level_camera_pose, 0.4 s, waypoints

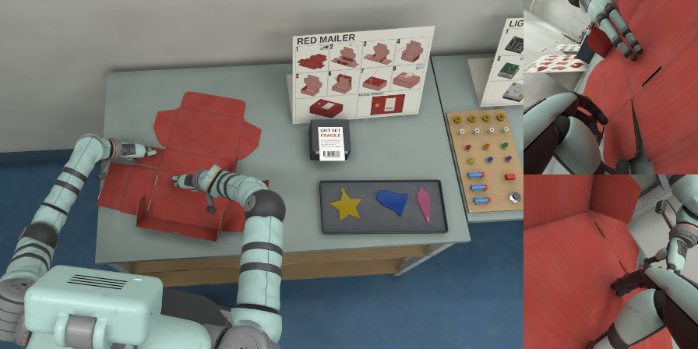R -212 1383 494, 3 98 22, -97 -2 22, 81, tips 13 -11 103, 18 89 104, 4 89 105. L -362 1381 594, 13 96 25, -98 16 -13, 32, tips 12 -8 92, 13 -68 91, 5 -37 62. Base. Camera 1395, 1 93 36, 100 -1 0
R447846374503598522403498522081t500500500i500500500m500500500 L410845399513596525402516487032t500500500i500500500m500500500 B500500500

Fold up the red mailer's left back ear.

R447848373504598521403499522072t502505502m501499501 L412840398513596525402517487029t503496498
